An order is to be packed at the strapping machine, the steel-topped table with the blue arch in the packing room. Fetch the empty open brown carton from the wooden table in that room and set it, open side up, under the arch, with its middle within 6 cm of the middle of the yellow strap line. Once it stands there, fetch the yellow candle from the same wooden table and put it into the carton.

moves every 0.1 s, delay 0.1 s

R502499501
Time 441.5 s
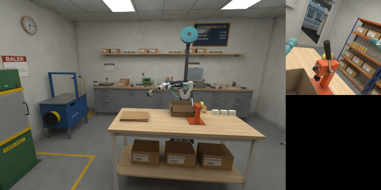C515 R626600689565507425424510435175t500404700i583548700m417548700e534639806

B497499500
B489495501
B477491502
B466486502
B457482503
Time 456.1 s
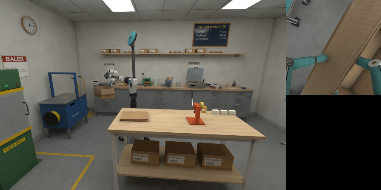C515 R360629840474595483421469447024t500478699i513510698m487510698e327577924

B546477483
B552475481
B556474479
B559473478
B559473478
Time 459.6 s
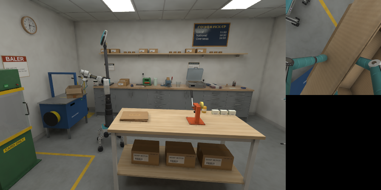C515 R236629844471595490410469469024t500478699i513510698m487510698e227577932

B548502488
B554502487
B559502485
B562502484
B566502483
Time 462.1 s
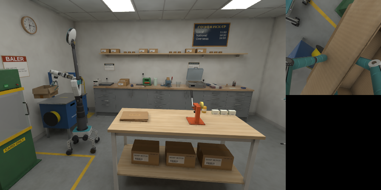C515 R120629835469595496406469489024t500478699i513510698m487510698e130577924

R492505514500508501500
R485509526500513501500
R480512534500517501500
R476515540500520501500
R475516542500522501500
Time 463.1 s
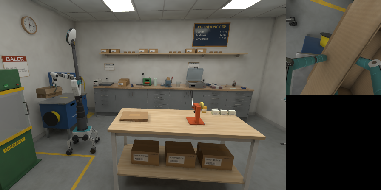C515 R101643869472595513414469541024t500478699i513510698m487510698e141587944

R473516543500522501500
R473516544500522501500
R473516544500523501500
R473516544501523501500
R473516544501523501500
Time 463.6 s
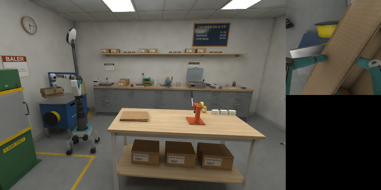C515 R088651890479595521434470569024t500478699i513510698m487510698e147591951

R473517545501522501500
R473516545501522501500
R473516547501522501500
R473516549501522501500
R474517553501522502500
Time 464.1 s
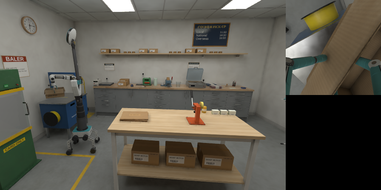C515 R076659912488595527461470587024t500478699i513510698m487510698e149595953

R476518556501521502500e504504504
R479517559501520501500
R482515560501518501500
R486515561501515501500
R490515562501513501500
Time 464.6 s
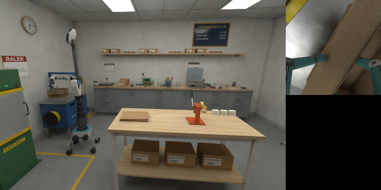C515 R067668939497595530489470595024t500478699i513510698m487510698e151597955

R493514564501510501500
R496513564502509501500
R497512564502508501500
R498512562501507501500
R499516554501506501500
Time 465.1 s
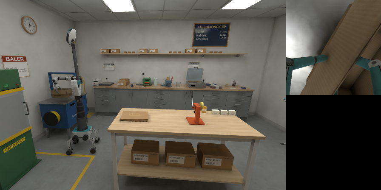C515 R065674966501595530503470595024t500478699i513510698m487510698e153599957

R500519542501505501500
R500520525
R501518511
R501511502
hold
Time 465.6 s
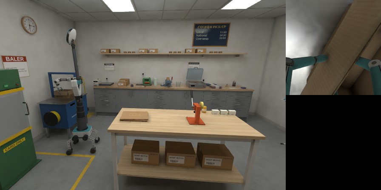C515 R064684981502595530508470595023t500478699i512510698m487510698e153603957

R501499498502500500500
hold
hold
R502498499500500499500i498496499
Rt500504499i501498500m499498500
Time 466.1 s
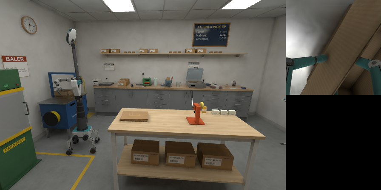C515 R064684981502595531508469595023t500478699i512510698m487510698e153603956

Rt500498500i507501501m493501501
Rt500494500i512504501m489504501
Rt500494500i512504501m489504501
Rt500495500i508503501m492503501
Rt500499500i502501500m497501500
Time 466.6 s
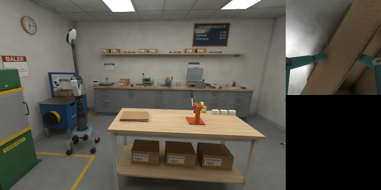C515 R065684981503595531508469595044t500472699i525514699m475514699e152603956

Rm499500500
R501496499t500498500i501501500m499501500
R501488499t500498500
R501476498t500497500i503502500m498502500
R502460496t500496500i505502500m496503500
R503448493t500497500i503501500m498501500
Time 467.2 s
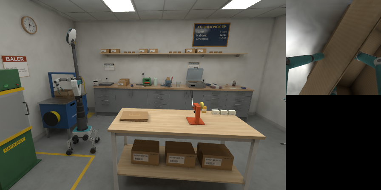C515 R064679981503595531508469595049t500469699i527516699m473516699e153601956

R504444481499497501500t500494500i505503500m494503500
R507448467498494501500t500497500i502502500m498501500
R510461451498492502500t500495500i505503500m495503500
R512474441497490503500t500498500i502501500m498501500
R512483436497489503500t500496500i504502500m496502500e508496506
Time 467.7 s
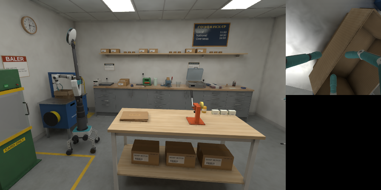C515 R066658968498596529501471596062t500462699i533519699m468519699e157595960

R512485436497488503500e507496505
R513486435496488503500t500497500i503502500m497502500
R513487435496488503500t500498500i502501500
R513487435496488503500t500497500i502501500m497502500
R513486435496488503500i502501500
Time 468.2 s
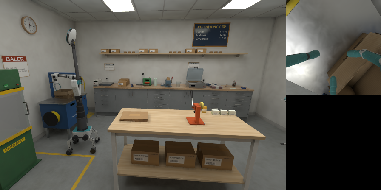C515 R070652938488596523485475596071t500458699i536521699m464521699e158593960

R513486435496488503500t500497500i503502500m497501500
R513486436496488504500m498501500
R512487435496488504500t500498500i503501500m498501500e489495492
R512487435496488503500t500497500i502501500m498502500
R512487436496488503500i502501500
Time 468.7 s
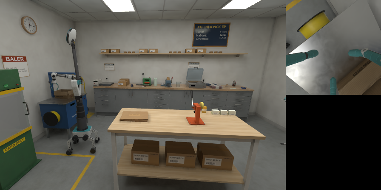C515 R074647909478596515468479592078t500455699i540523699m461522699e153592957

R512486436496488503500t500497500i502501500m498501500
R513486436496488504500i502501500m498501500
R513486435496488504500t500498500i502502500m497501500
R512487436496488504500t500498500i502502500
R512487436497488504500t500498500i502502500m498501500e480494477
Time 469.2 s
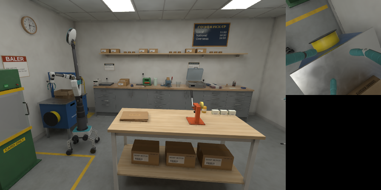C515 R079641879471596505452481586085t500451699i542524699m458524699e144590948

R512487436497488504500t500498500i502501500m498501500e480491475
R512487436496488504500t500498500i502501500m498502500
R512488440496489503500t500498500i502501500
R510489445496490503500t500498500i502501500m498501500
R509490456497492502500
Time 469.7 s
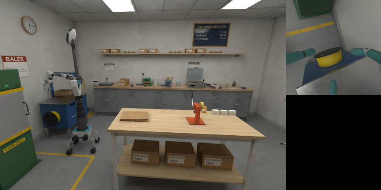C515 R083636850466594494439482577091t500448699i545526699m455526699e134586935

R507492467498494502500
R505495481
hold
hold
R501499499
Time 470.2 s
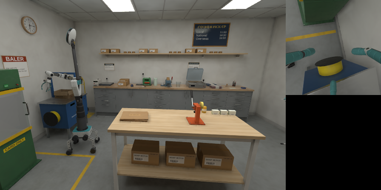C515 R084634839464593490434482573093t500447699i546527699m454526699e132585930

hold
hold
B497501503
B492503508
B485505513
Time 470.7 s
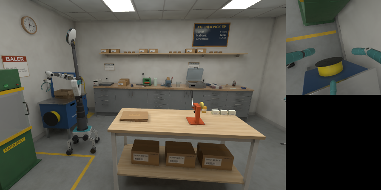C515 R085634838464593489433483572093t500447699i546527699m454526699e132585929

B479507519
B473509524
B468511529
B462512534
B457514539
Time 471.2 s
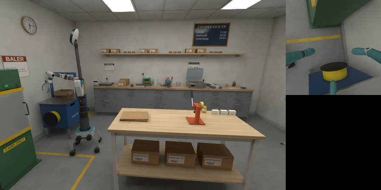C515 R102634820466593486426483565093t500447699i546527699m454526699e139585916

B452515543
B448516547
B444516550
B441517553
B438518556
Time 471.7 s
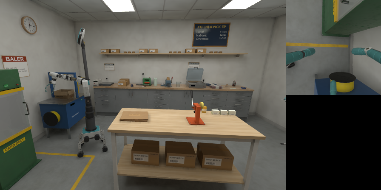C515 R137634794469593480416483551093t500447699i546527699m454526699e156585894

B435519559
B433520560
B432520561
B431520562
B431520562
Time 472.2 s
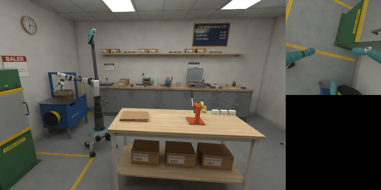C515 R187634769474593473406483530093t500447699i546527699m454526699e182585872

B431520562
B432520561
B434519560
B436519558
B438518556
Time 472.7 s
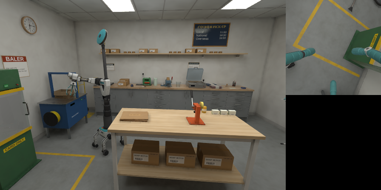C515 R241634758481593468402483507093t500447699i546527699m454526699e212585857

B441518553
B445517549
B449516546
B453514542
B458513538
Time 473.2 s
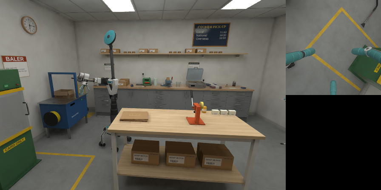C515 R286634758487593465402482489093t500447699i546527699m454526699e239585850

B463512534
B469510529
B474508523
B480507518
B486505513
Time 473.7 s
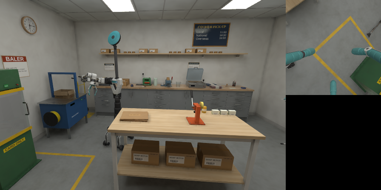C515 R308634761491593464404482479093t500447699i546527699m454526699e252585848

B492503507
B497502503
B499507505
B498515511
B496525518
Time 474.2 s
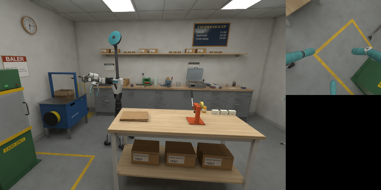C515 R316634760493593463404483476093t500447699i546527699m454526699e259585844

R509498499500499501500 B494535524
B492544530
R506498499 B490550535
B489554539
B488558543
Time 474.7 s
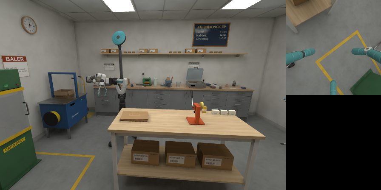C515 R353634749496593463408483465093t500447699i546527699m454526699e283585828

B487562546
B486565547
B486566548
B486566548
B486565547
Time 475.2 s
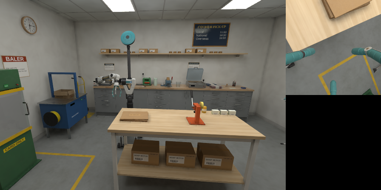C515 R419634740504593463416482448093t500447699i546527699m454526699e338585803

B487562545
B488558542
B490552538
B491546534
B493539528
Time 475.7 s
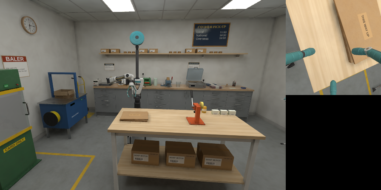C515 R472634741509593464425482436093t500447699i546527699m454526699e381585792

B494531522
B496522516
B497513510
hold
hold
